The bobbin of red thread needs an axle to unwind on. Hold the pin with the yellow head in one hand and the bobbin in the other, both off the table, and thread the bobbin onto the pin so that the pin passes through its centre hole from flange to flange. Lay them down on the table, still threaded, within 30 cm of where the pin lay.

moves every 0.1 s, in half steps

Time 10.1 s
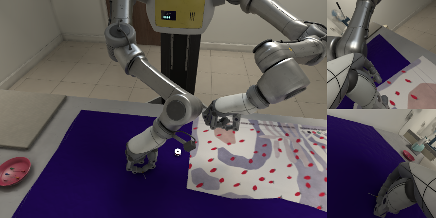C542 R484640336495600498404494472000t519544623i520558624m507547576r489543567e464578420 L543620361495600501598505483017t516473622i518426623m507453580r489456571e626578419

Rm500500497r500500497
R498492504m500500497r500501497
R498488504m500500497
R498482502
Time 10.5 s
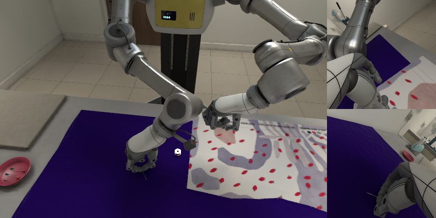C542 R484639336495600498404494472000t519544623i520558624m507547572r489544564e464577420 L543620361495600501598505483017t516473622i518426623m507453580r489456571e626578419

R498480502m500501497r500501498
R498478504
R498478504
hold
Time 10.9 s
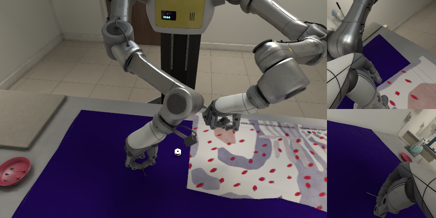C542 R484634336495600498404494472000t519544623i520558624m507548569r489545562e463576420 L543620361495600501598505483017t516473622i518426623m507453580r489456571e626578419

R498494504
hold
hold
R498490504498494496500
R496482504496488494500
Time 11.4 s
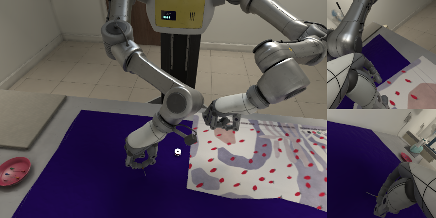C542 R485634336496600497405495470000t519544623i520558624m507548569r489545562e461575420 L543620361495600501598505483017t516473622i518426623m507453580r489456571e626578419

R496478506492482490500
R496478506490476486500 L496498502
R496476506488470484500 L480500498
R496474506486468484500 L462502492
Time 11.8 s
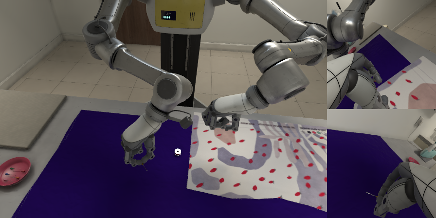C542 R485629337505599491411500455000t519544623i520558624m507548569r489545562e446575421 L542620360495600501598505483017t516473622i518426623m507453580r489456571e625578418

R496474508486468484500e422496516 L444506486
R496474508488468482500 L432510484
R496474506488468482500 L422514480
R496474506488468482500 L418518480
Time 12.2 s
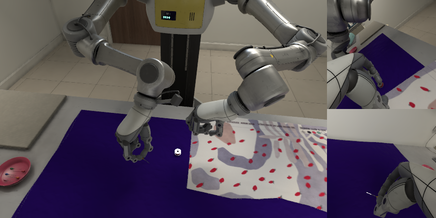C542 R485625337517597485422504438000t519544623i520558624m507548569r489545562e429575424 L530622357495600501598505482017t516473622i518426623m507453580r489456571e613580413

R498476506486468482500 L422522482
R498476508486468482500 L432526484
R498476508488470484500 L448528488
R498480506490474486500 L464528492
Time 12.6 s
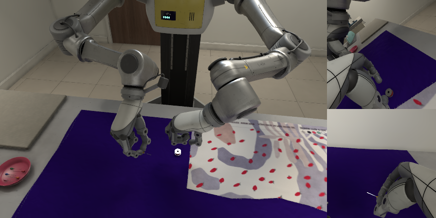C542 R485619338534592482441506420000t519544623i520558624m507548569r489545562e417576430 L514628352495600502598505482017t516473622i518426623m507453580r489456571e599583409

R500484504492480488500e470498516 L480526496
R500488504494484492500 L492520500
R500492504496492496500 L498510502
hold
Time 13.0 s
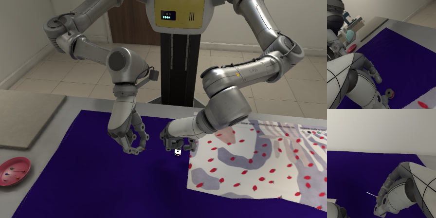C542 R485617339541589482451505413000t519544623i520558624m507548569r489545562e412576433 L511633352495600501598505482017t516473622i518426623m507453580r489456571e596585409

R502498502500500498500
hold
R500498502
hold
R500498500
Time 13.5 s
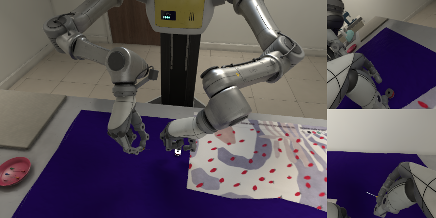C542 R485617339542589482451506413000t519544623i520558624m507548569r489545562e412576433 L511633351495600501598505482017t516473622i518426623m507453580r489456571e596585409

R502500500 L502500504
hold
L502498502
hold
hold
